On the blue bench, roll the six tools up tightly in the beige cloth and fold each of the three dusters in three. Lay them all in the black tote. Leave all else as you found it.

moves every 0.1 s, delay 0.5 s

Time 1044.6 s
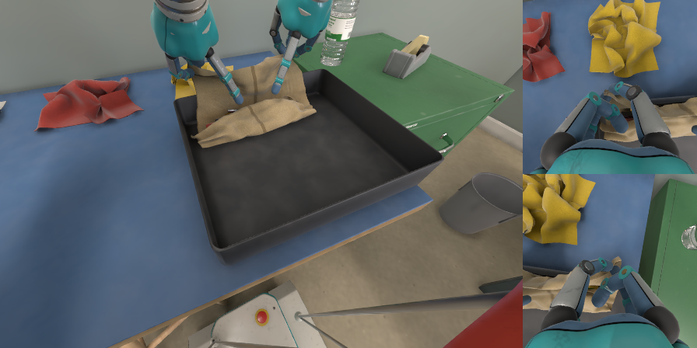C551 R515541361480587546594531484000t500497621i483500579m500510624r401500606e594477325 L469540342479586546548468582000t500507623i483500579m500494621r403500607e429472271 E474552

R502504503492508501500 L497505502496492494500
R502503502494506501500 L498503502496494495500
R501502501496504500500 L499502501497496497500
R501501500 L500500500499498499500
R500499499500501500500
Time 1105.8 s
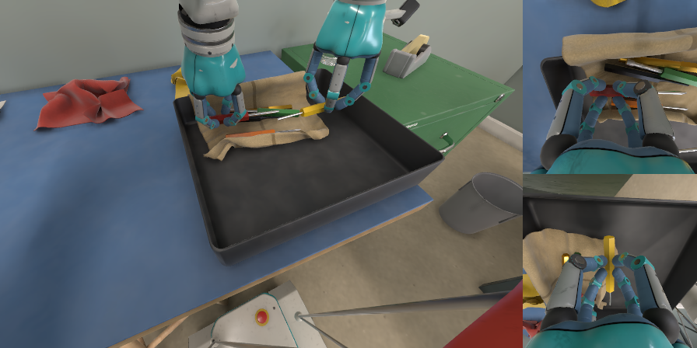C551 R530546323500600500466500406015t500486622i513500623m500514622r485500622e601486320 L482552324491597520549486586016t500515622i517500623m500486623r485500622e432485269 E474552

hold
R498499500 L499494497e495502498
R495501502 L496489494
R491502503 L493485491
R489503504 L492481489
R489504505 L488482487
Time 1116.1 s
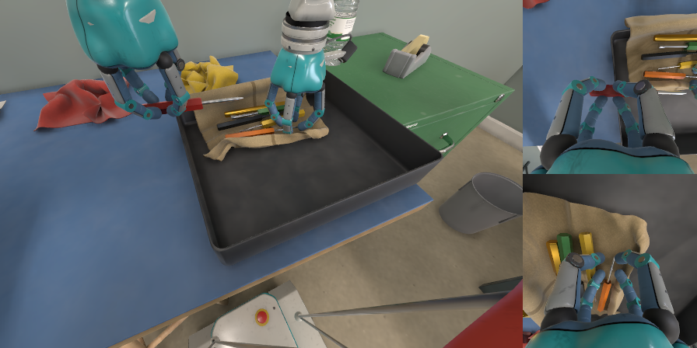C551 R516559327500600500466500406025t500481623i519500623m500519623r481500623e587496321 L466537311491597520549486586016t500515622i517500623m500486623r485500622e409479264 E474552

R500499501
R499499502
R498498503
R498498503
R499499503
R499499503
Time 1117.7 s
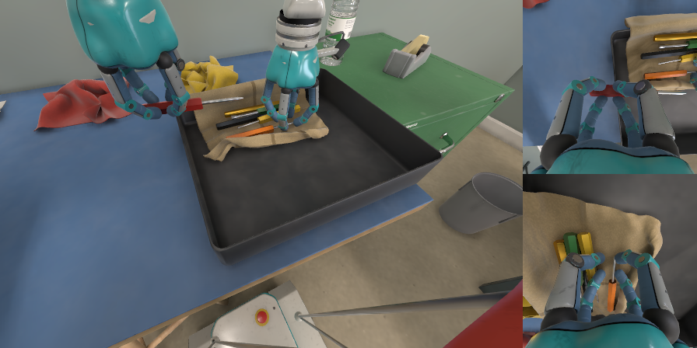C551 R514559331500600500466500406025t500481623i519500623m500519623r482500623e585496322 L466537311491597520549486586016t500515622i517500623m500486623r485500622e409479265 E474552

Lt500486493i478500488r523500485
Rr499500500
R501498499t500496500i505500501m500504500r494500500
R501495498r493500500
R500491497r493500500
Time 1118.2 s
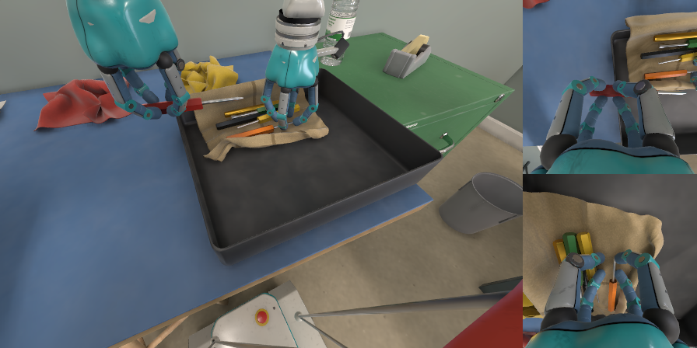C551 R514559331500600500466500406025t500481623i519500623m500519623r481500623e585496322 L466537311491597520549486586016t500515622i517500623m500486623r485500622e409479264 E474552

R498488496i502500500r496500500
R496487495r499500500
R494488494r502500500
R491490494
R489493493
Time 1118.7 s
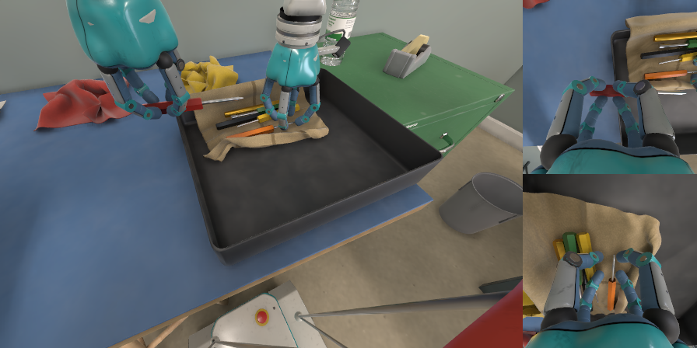C551 R514557330500600500466500406032t500477623i523500623m500523623r475500623e585495322 L466537311491597520549486586016t500515623i517500623m500486623r485500622e409479264 E474552

R488496493
R488498493
R488498493
R488498493
R489498494
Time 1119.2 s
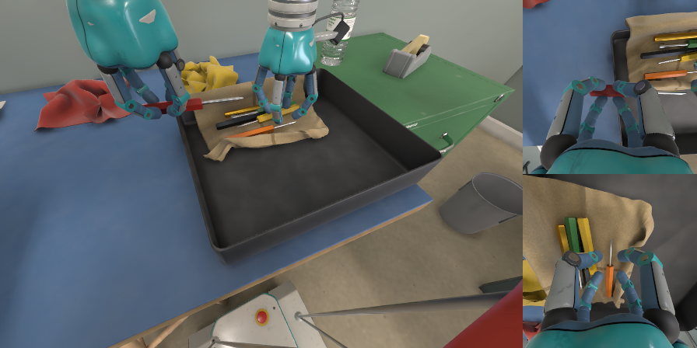C551 R510552328500600500466500406033t500477623i523500623m500523623r476500623e581494324 L466537311491597520549486586016t500515623i517500623m500486623r485500622e409479264 E474552

R489498494
R491498495
R494498496
R496498497
hold
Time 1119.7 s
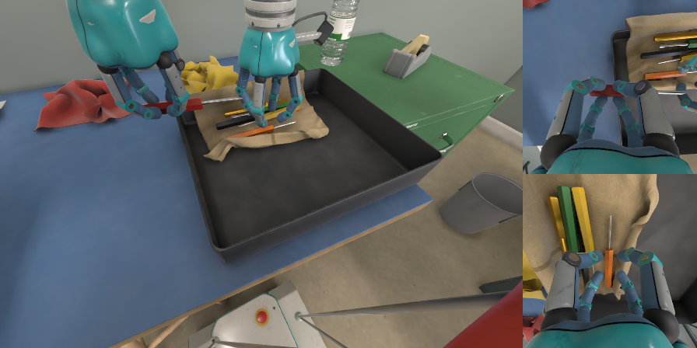C551 R503552324500600500466500406033t500477623i523500623m500523623r477500623e575495324 L466537311491597520549486586016t500515623i517500623m500486623r485500622e409479264 E474552

hold
hold
R501500500t500502499i497500499m500496499r503500499
R502501501t500507497i491500496m500490496r509500496
R502503502t500502499i497500499m500496499r503500499
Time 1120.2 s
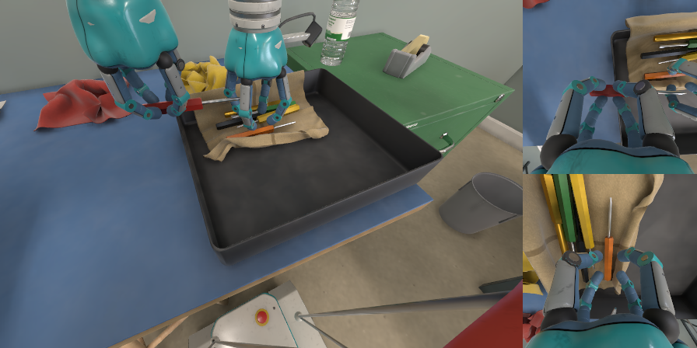C551 R500552323500600500466500406033t500477623i523500623m500523623r477500623e571495324 L466537311491597520549486586016t500515623i517500623m500486623r485500622e409479264 E474552

R502504502t500505498i492500497m500492497r508500497
R502504502t500509497i487500495m500488494r512500495
R502504502t500498502i502500502m500503502r498500502
R502505501t500499501i500500501m500500501r500500501
R502506501t500494503i509500504m500509504r492500504
R501505500t500497501m500506502r495500502
R500505499
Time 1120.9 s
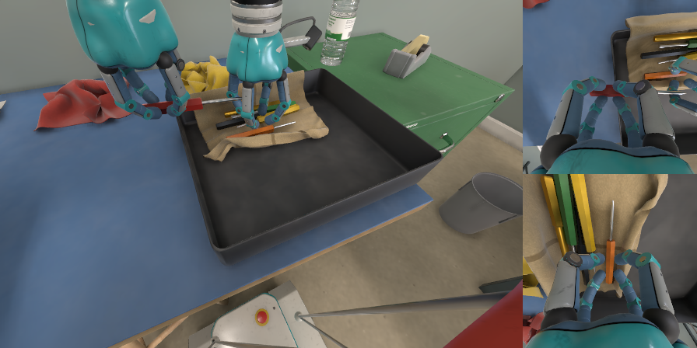C551 R500554324500600500466500406020t500482621i516500621m500515621r484500621e572496324 L466537311491597520549486586016t500515623i517500623m500486623r485500622e409479264 E474552

R500505499
R500504499
R500503499
R500502499
hold
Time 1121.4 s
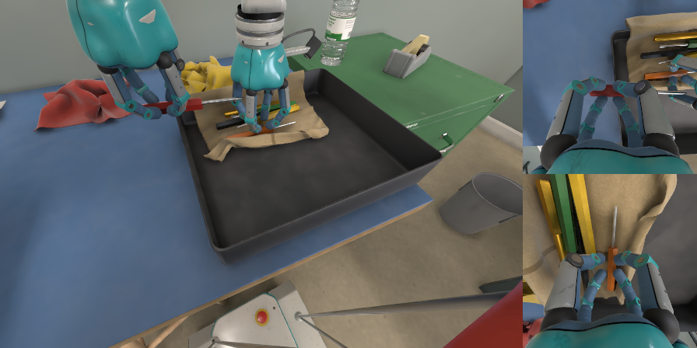C551 R501557325500600500466500406025t500481623i519500623m500518622r482500622e572498323 L466537311491597520549486586016t500515623i517500623m500486623r485500622e409479264 E474552

hold
hold
Rt500504500i495500500m500495500r504500500
hold
Rt500504500i495500500m500495500r504500500
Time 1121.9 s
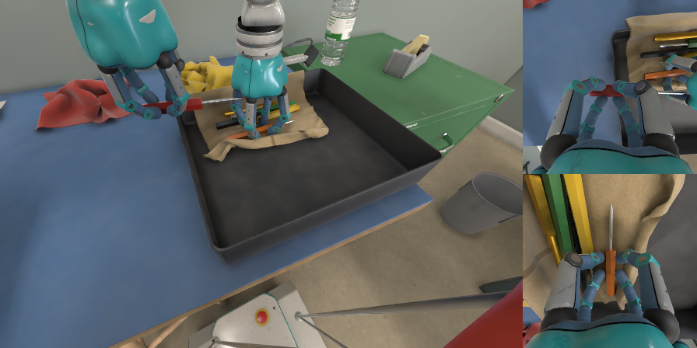C551 R501560325500600500466500406026t500480623i520500623m500520623r480500623e572499323 L466537311491597520549486586016t500515623i517500623m500486623r485500622e409479264 E474552

Rt500501499i498500499m500498499r502500499
Rt500506497i490500495m500490495r510500496
hold
Rt500506498
Lm501521488
hold
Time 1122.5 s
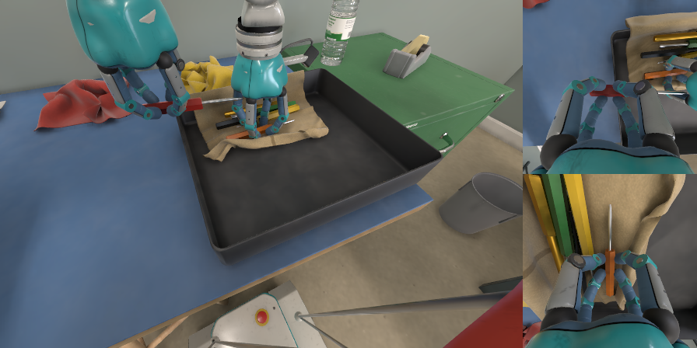C551 R501560325500600500466500406019t500484622i516500623m500516623r484500623e572499323 L466537311491597520549486586016t500515623i517500623m500486623r485500622e409479264 E474552

Rm500493497
hold
hold
R501497500
R501495500
R500492499
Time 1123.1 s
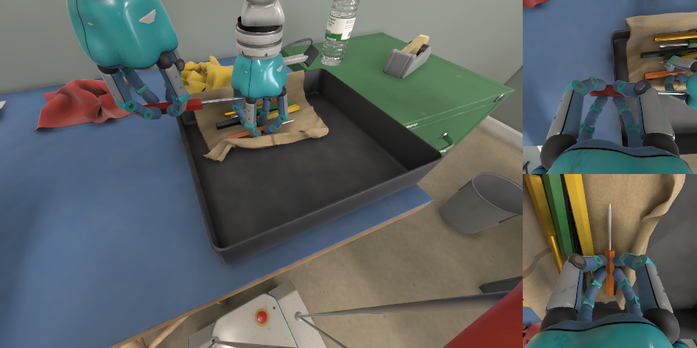C551 R501559325500600500466500406016t500485622i514500622m500514622r485500622e572499323 L466537311491597520549486586016t500515623i517500623m500486623r485500622e409479264 E474552

R500490499t500506497i491500496m500491496r509500496
R500490499i490500495m500490495r510500495
R500491500t500507496i488500494m500488494r511500494
R500493500i487500493m500487493r513500493
R500495499t500507497i485500493m500485493r514500493
R501496499t500508497i484500492m500484492r515500492
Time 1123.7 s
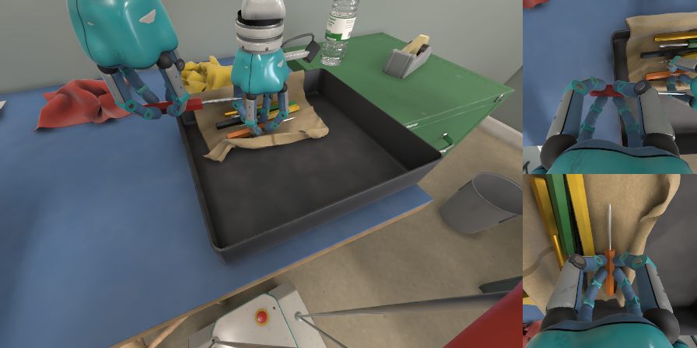C551 R501557325500600500466500406015t500486622i514500622m500514622r486500622e573497323 L466537311491597520549486586016t500515623i517500623m500486623r485500622e409479264 E474552

Rt500509496i483500491m500483491r516500491
Ri482500489m500482490r517500490
R500499499
R501499499 L501499499500499499500
R505496500 L502499500500498499500
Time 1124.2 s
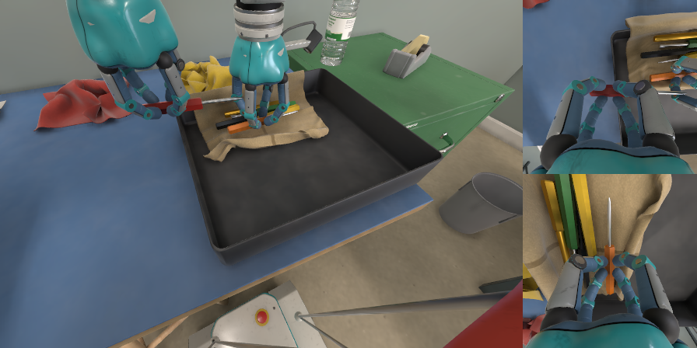C551 R501554325500600500466500406014t500487622i514500622m500514622r486500622e573496324 L466537311491597520549486586016t500515623i517500623m500486623r485500622e409479264 E474552

R510491501 L503499501501497499500
R516487503 L505500503501496498500
R522486504 L506501503501495497500
R525488504 L506501503501494496500
R526491504 L506500504502494496500
R527493504 L506501504502494497500
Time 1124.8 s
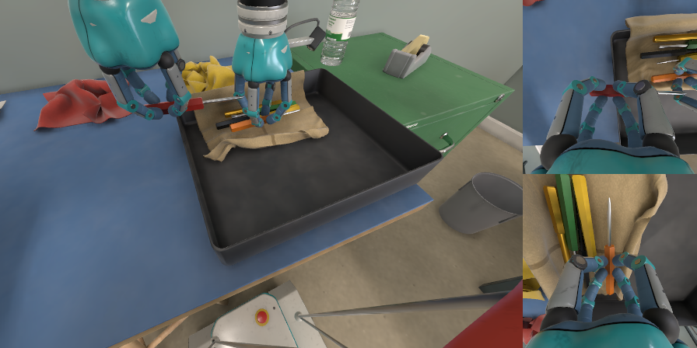C551 R503553325500600500466500406014t500487622i514500623m500514622r486500622e575495324 L467538311492597521546485588016t500515623i517500623m500486623r485500622e409479265 E474552

R527494504 L506501503501494497500
R525495505 L506500503501494497500
R522496504 L505500503501495497500
R517496502 L504500502501497498500
R512496502i481501488m500482489r517501490 L503500501501498498500
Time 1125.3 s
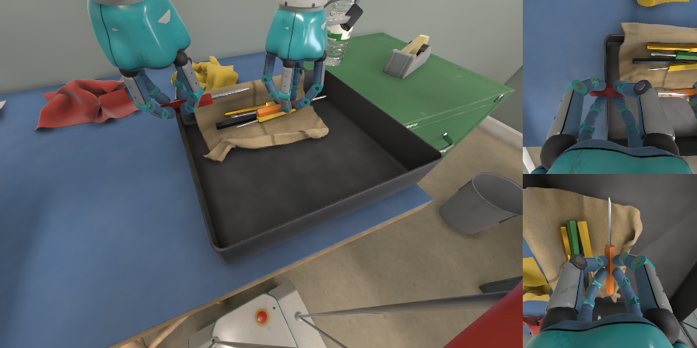C551 R518547328500600500466500406013t500487622i514500622m500514622r486500622e588490323 L470539314496597522534481592016t500515623i517500623m500486623r485500622e411481265 E474552

R506498501
L500499499500499500500
hold
Ri481501488r517501490
Ri481501488r517501490
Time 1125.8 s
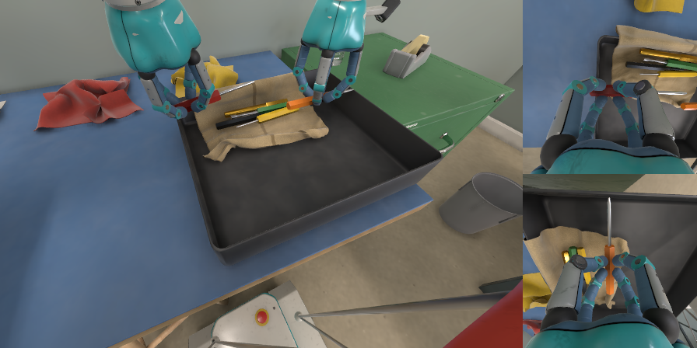C551 R527546329500600500466500406013t500487622i514500622m500514622r486500622e598486321 L473540315499597523527478594016t500515623i517500623m500486623r485500622e413483265 E474552

Ri481501488r517501490 L503500501
Ri481501488r517501490 L506501503
Ri481501488r517501490 L509503506
R501498499i481501488r517502490 L510505507
Ri481502488r517502491 L512505508
Ri481502488r517502491 L512505508
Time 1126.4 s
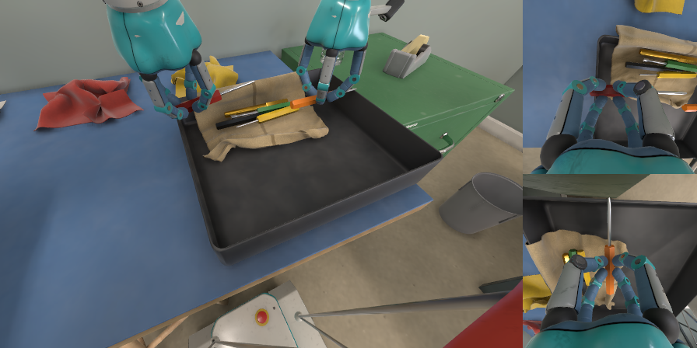C551 R528546330500600500466500406013t500487622i514500622m500514622r486500622e599486321 L473540316498597523526478594016t500515623i517500623m500486623r485500622e413483265 E474552

Ri481502488r517502491 L512505508
Ri481502488r517502491 L512506508501500500500
Rt500508496i481502488r517502490 L511506508
Ri481502488r517502490 L511506507
Ri481502488r517502490 L509508506
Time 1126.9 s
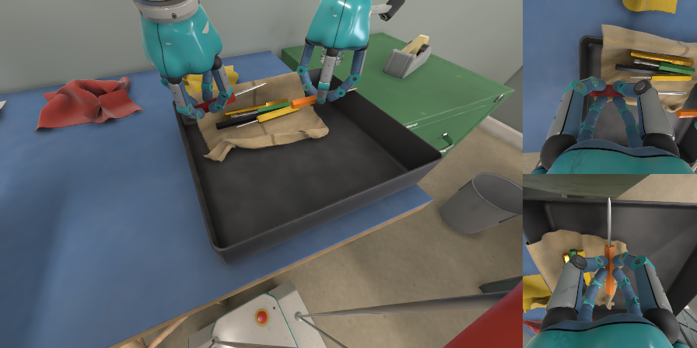C551 R528546329500600500466500406013t500487622i514500622m500514622r486500622e599486321 L479543320498597523526478594016t500515623i517500623m500486623r485500622e420485267 E474552

Ri481502488r517502490 L507510505
Ri481502488r517502491 L504511503
Ri481502488r517502491 L503511502
Ri481502487r517502490 L502509501
Ri481502487r517502490 L501505500
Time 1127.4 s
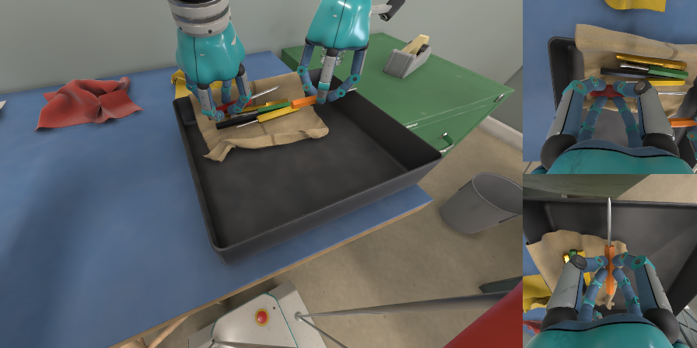C551 R528546329500600500466500406014t500487622i514500622m500514622r486500622e599486321 L485548324498597524526478594016t500515623i517500623m500486623r485500622e429486268 E474552

Ri481502488r517502490 L501502500
Ri481502488r517502490
Ri481502488r517502490
Ri481502488r517502490
Ri480502487r517502490
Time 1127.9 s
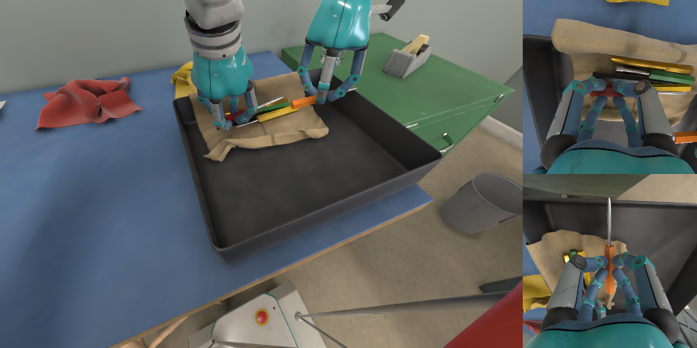C551 R528546329500600500466500406014t500487622i514500622m500514622r486500622e599486321 L486554326498597524526478594016t500515623i517500623m500486623r485500622e432489268 E474552

Ri480502487r517502490 L500499500
Ri480502487r517502490 L500500500
Ri480502487r517502490 L500501500500499500500
Ri480502487r517503490 L499502500
Ri480502487r517503490 L500502500500499500500
Ri480502487r517503490 L500501500500499499500
Ri480503487r517503490 L500501500500499499500
Ri480503487r517503490 L500500500500499500500
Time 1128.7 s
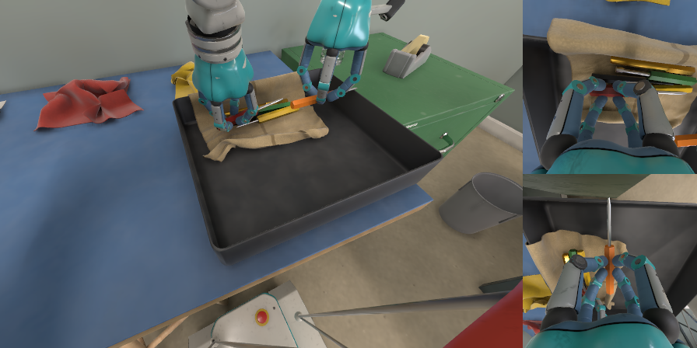C551 R528546329500600500466500406014t500487622i514500622m500514622r486500622e599486321 L486555326498597524526478594016t500515623i517500623m500486623r485500622e433490268 E474552

Rt500507496i480503487r517503490
Ri480503487r517503490
Ri480503487r517503490
Ri480503487r517503490
Ri480503487r517503490
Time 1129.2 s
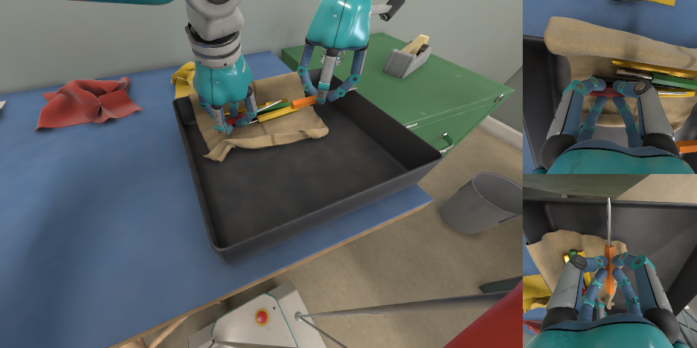C551 R528546329500600500466500406014t500487622i514500622m500514622r486500622e599486321 L486556326499597523524478595016t500515623i517500623m500486623r485500622e433490267 E474552

Rt500507497i480503487r517503490
Ri480503487r517503490 L500499499
Ri480503487m500481488r517503490
Ri480503487r517503490 Lt500491495i486501493m501514493r516501491
Ri480503487r517503490 Lt500498499i496500499m500503499r504500498
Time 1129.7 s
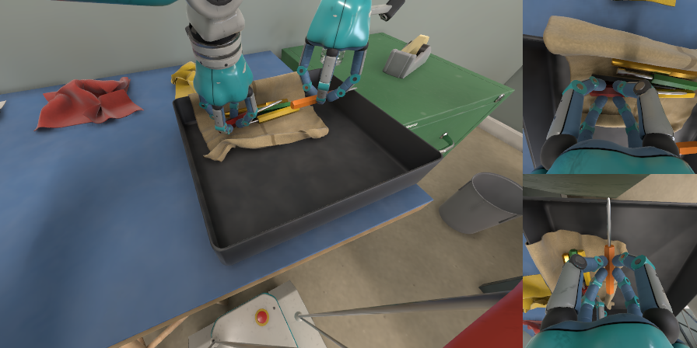C551 R528546329500600500466500406014t500487622i514500622m500514622r486500622e599486321 L486556327498597523523478595016t500515623i517500623m500486623r485500622e433490267 E474552

Ri480503487r517503490 Lt500501500i501500500m500499500r499500500
Ri480503487r517503490 Lt500502500i503500500m500498500r497500500
Ri480503487r517503490 Lt500502500m500497500
Ri480503487r517503490 Lt500502500
Ri480503487r517503490 Li502500500r499500500
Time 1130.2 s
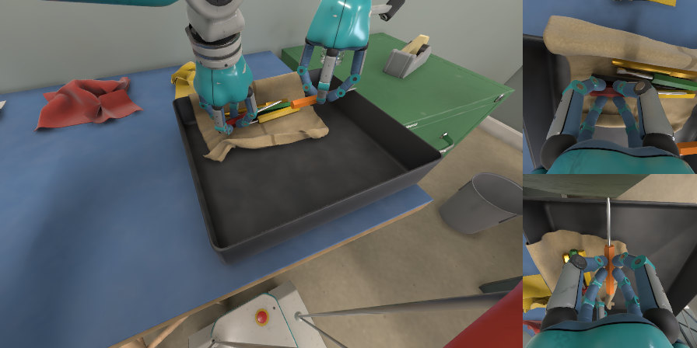C551 R528546329500600500466500406014t500487622i513500622m500514622r486500622e599486321 L486556326498597523523478595017t500516623i517500623m500485623r485500622e433490267 E474552

Ri480503487r517503490
Ri480503487r517503490
Ri480503487r517503490
Ri480503487r517503490 Li501500500
Ri480503487r517503490
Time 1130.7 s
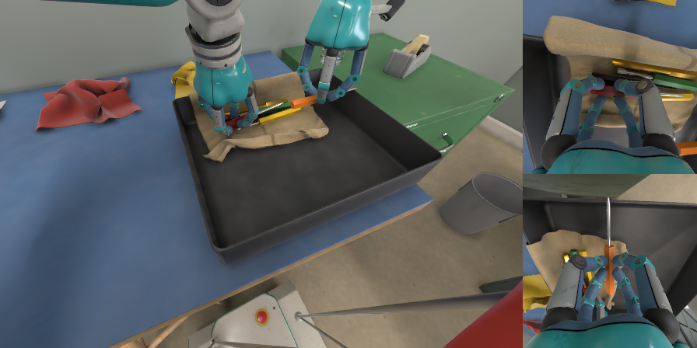C551 R528546329500600500466500406014t500487622i513500622m500514622r486500622e599486321 L486556326498597523523478595023t500519623i520500623m500482623r481500622e433490267 E474552

Ri480503487r517503490
Ri480503487r517503490
Ri480503487r517503490
Ri480503486m499481488r517503490
Ri480503486m499481488r517503490
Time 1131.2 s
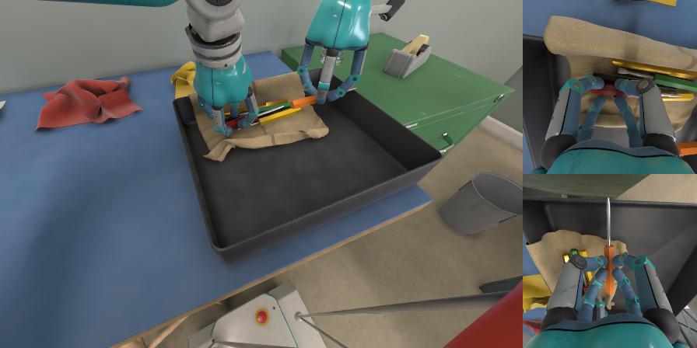C551 R528546329500600500466500406014t500487622i513500622m500514622r486500622e599486321 L486556326498597523523478595023t500519623i521500623m500482623r481500623e433490267 E474552

Ri480503486m499481488r517503490 L500498499
Ri480503487m499481488r517503490 L500494499
Rt500507497i480503487m499481488r517503490 L500490499i499500501r501500500
Ri480503487m499481488r517503490 L500486497i499500500m500498500r499500500
Ri480503486m499481488r517503489 L499483496t500501500
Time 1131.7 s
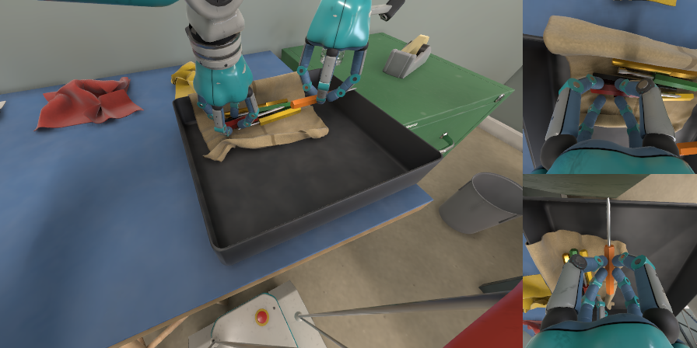C551 R528546329500600500466500406014t500487622i513500622m500514622r486500622e599486321 L486556326498597523523478595023t500519623i521500623m500482623r481500623e433490267 E474552

Ri480503487r517503490 L496483494
Ri480503487m499481489r517503490 L494485492
Ri480503486m499481488r517503490 L493485492
Ri480503486m499481488r517503490 L492485492r500500501
Ri480503486m499481488r517503490 L492487491
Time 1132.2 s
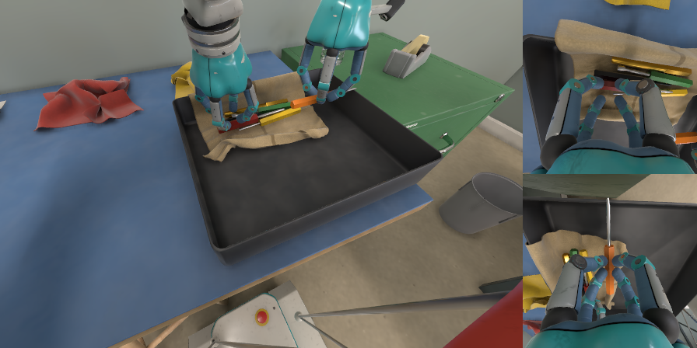C551 R528546329500600500466500406014t500486622i513500622m500513622r486500622e599486321 L485551326498597523523478595025t500519623i520500623m500481623r481500623e431488268 E474552

Ri480503486m499481488r517503490 L491489490499500500500
Ri480503486m499481488r517503490 L489491489497500501500
Ri480503486m499481488r517503490 L488494489496500501500
Ri480503486m499481488r517503490 L488495489495500501500
Ri480503486m499481488r517503490 L487496489495500501500
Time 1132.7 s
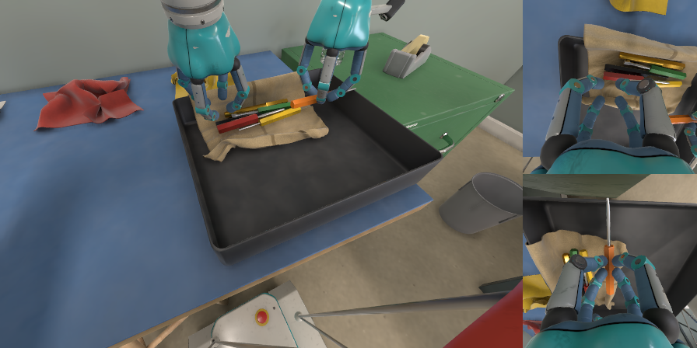C551 R528546329500600500466500406014t500486622i513500622m500513622r486500622e599486321 L481543321499597523523478595026t500520623i520500623m500480623r480500623e423484268 E474552

Ri480503486m499481488r517503490 L487495489496500500500
Ri480503486m499481488r517503490 L488495489496500500500
Ri480503486m499481488r517503490 L489495490496500501500
Ri480503486m499481488r517503490 L490496491497500501500
Ri480503486m499481488r517503490 L493497493498500500500
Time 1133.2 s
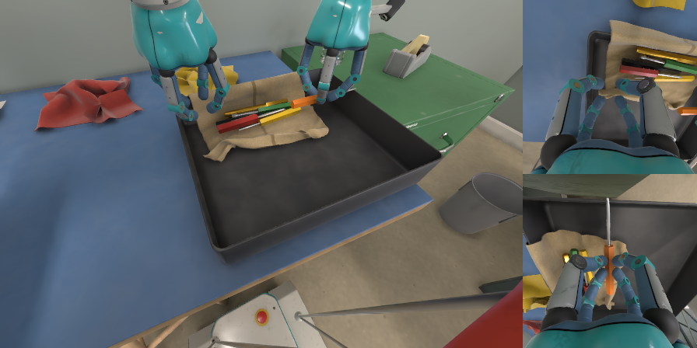C551 R528546329500600500466500406014t500486622i513500622m500513622r486500622e599486321 L475540316497599517524485596026t500520623i520500623m500480623r480500624e417483266 E474552

Ri480503486m499481488r517503490 L495497495498500500500
Ri480503486m499481488r517503490
Ri480503486m499481488r517503490
Ri480503486m499481488r517503490
Ri480503486m499481488r517503490
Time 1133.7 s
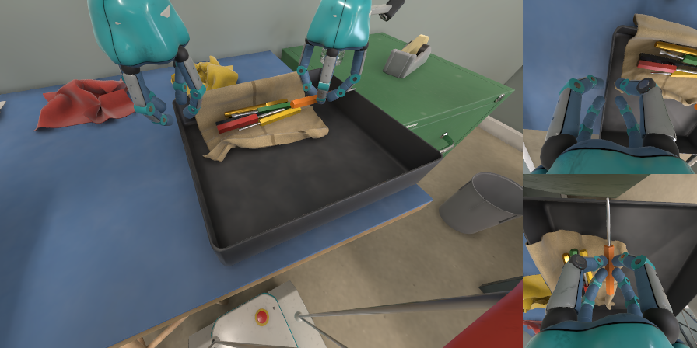C551 R528546329500600500466500406014t500486622i513500622m500513622r486500622e599486321 L469539311497599511524491597026t500520623i520500623m500480623r480500624e411482265 E474552

R499499499i480503486m499481488r517503490
R495498500i480503486m499481488r517503490
R490498500i480503486m499481488r517503490
R485498500i480503486m499481488r517503490
R482498500i480503486m499481488r517503490 L500499499
R481497500i480503486m499481488r517503490
R481497501501500500500i480503486m499481488r517503490
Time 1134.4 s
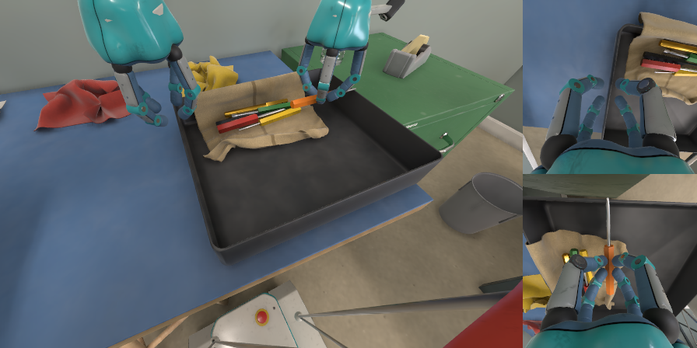C551 R527546330500600500466500406014t500486622i513500622m500513622r486500622e598486321 L468539310496599509524492597026t500520623i520500623m500480623r480500624e411482264 E474552

R481498501504500502500i480503486m498481488r517503490
R481500501506500503500i480503486m498481488r517503490
R481501501509500505500i480503486m498481488r517503490
R481501502511500506500i480503486m498481488r517503490
R482501502512500506500i480503486m498481488r517503490
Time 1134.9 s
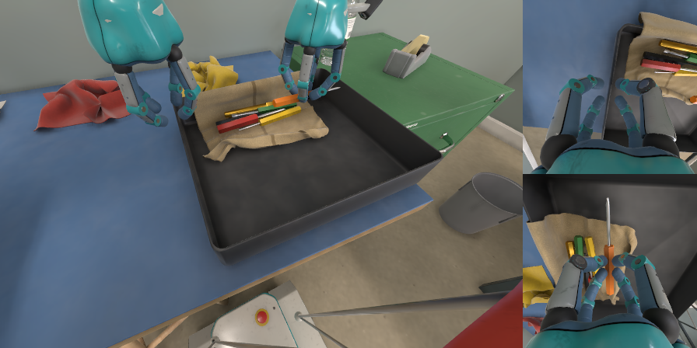C551 R518545330500600500466500406014t500486622i513500622m500513622r486500622e588488324 L468539310496599509524492597026t500520623i520500623m500480623r480500624e411482264 E474552

R482501502512500505500i480503486m498481488r517503490
R482501502512500505500i480503486m498481488r517503490
R482502502511500506500i480503486m498481488r517503490
R484503502510500505500i480503486m498481488r517503490
R486505503508501504500i480503486m498481488r517503490
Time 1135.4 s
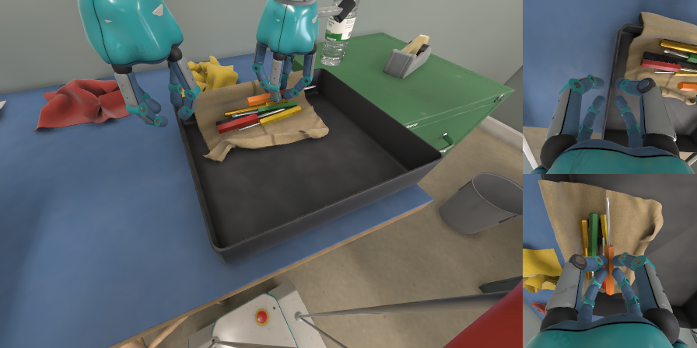C551 R507546332493599515465512407014t500486622i513500622m500513622r486500622e582491324 L468539310496599509524492597026t500520623i520500623m500480623r480500624e411482264 E474552

R489508504i480503486m498481488r517503490
R492510504i480503486m498481488r517503490
R494508503i480503486m498481488r517503490
R497505501i480503486m498481488r517503490
R499502500i480503486m498481488r517503490
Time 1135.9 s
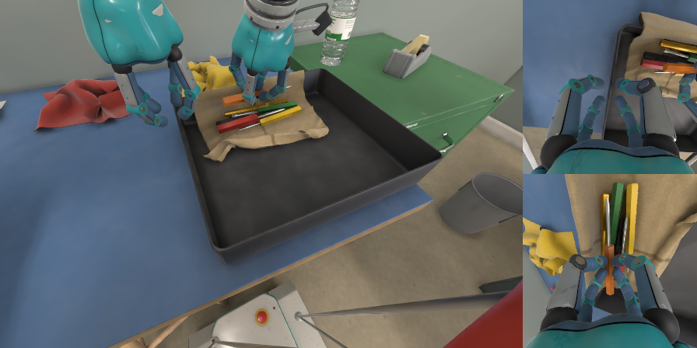C551 R497548335484592536463528411014t500486622i513500622m500513622r486500622e577495324 L468539310496599509524492597026t500520623i520500623m500480623r480500624e411482264 E474552

Ri480503486m498481488r517503490
Ri480503486m498481488r517503490
Ri480503486m498481488r517503490
Ri480503486m498481488r517503490
Ri480503486m498481488r517503490
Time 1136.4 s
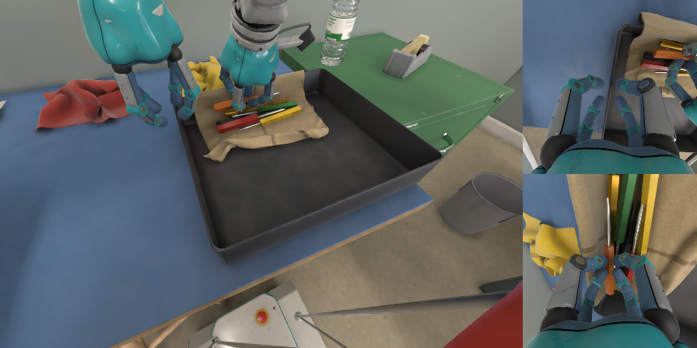C551 R494553336483591537463529412014t500486622i513500622m500513622r486500622e574498323 L468539310496599509524492597026t500520623i520500623m500480623r480500624e411482264 E474552

R500500500i480503486m498481488r517503490
R500502500i480503486m498481488r517503490
R500502499i480503486m498481488r517503490
R500502499i480503486m498481488r517503490
R500502500i480503486m498481488r517503490
R501501500t500512494i482500490m500482490r518500490
R501501500
hold
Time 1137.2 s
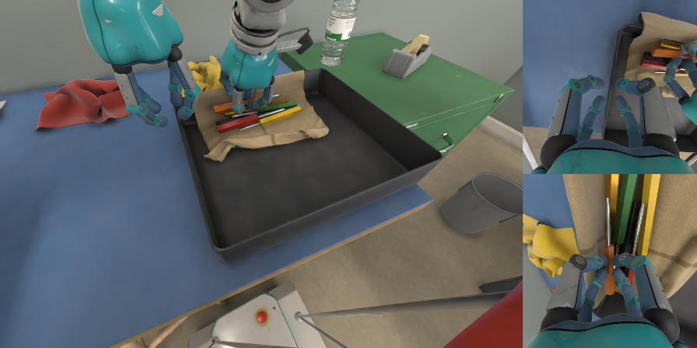C551 R494554336483591537463529412014t500486622i513500622m500513622r486500622e574498323 L468539310496599509524492597026t500520623i520500623m500480623r480500624e411482264 E474552

R500500500
hold
hold
R500498499
Rt500509495i485500491m500485491r515500491
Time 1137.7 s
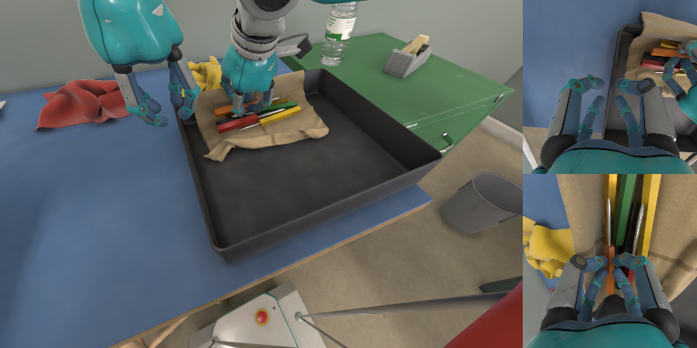C551 R494555337483591537463529412013t500487622i513500623m500514622r486500622e574499323 L468539310496599509524492597026t500520623i520500623m500480623r480500624e411482264 E474552

Rt500502498i494500496m500494496r506500496
Rt500495501i503500500m500503500r497500500
Rt500494501i506500501m500505501r495500501
Rt500494502i506500501m500506501r494500501
Rr496500501
Rt500499500i502500500m500502500r498500500
hold
